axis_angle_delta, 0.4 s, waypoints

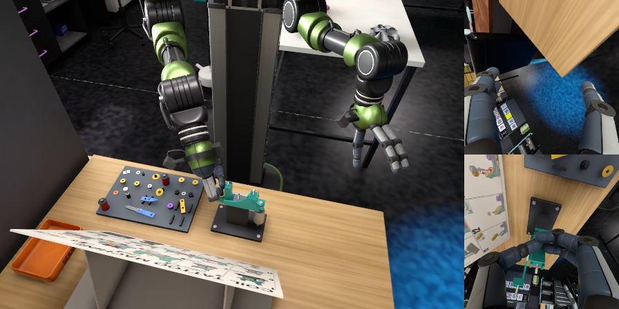R 542 54 970, 2 30 -95, -96 -26 -11, 0, tips 0 -7 129, 12 0 128, -12 10 132. L 413 404 1009, 61 33 -72, -63 -34 -69, 126, tips 0 75 145, 12 -74 147, -12 -74 147. Base. Camera 952 165 1533, -68 -13 -72, -20 98 1

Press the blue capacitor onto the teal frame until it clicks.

right position: 0.1 0.0 0.1; rotation: 0.64 -0.75 -0.15 0.2; thumb: 0.0 1.0 -0.6; index: 0.0 -0.3 -0.2; middle: 0.0 -1.3 -0.8
left position: 0.0 0.0 0.0; index: 0.0 0.0 0.0; middle: 0.0 0.0 0.0
base: 0.0 0.0 0.0
